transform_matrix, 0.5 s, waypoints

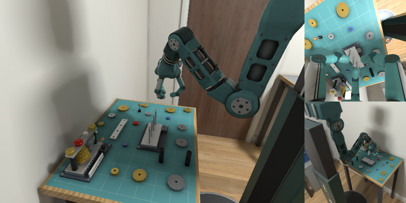R 348 -130 155, 0 0 -100, -57 82 0, 30, tips 0 -23 137, 20 12 136, -20 12 136. Base. Camera 287 497 461, 16 -87 -47, -98 -20 3
matrix: -0.820 -0.572 0.000 0.348 -0.572 0.820 -0.001 -0.130 0.001 -0.001 -1.000 0.155; gripper: 0.030; thumb: 0.000 -0.023 0.137; index: 0.020 0.012 0.136; middle: -0.020 0.012 0.136
base: 0.000 0.000 0.000

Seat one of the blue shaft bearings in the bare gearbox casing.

matrix: -0.820 -0.572 0.000 0.340 -0.572 0.820 -0.001 -0.185 0.001 -0.001 -1.000 0.064; gripper: 0.029; index: 0.021 0.012 0.136; middle: -0.019 0.012 0.137
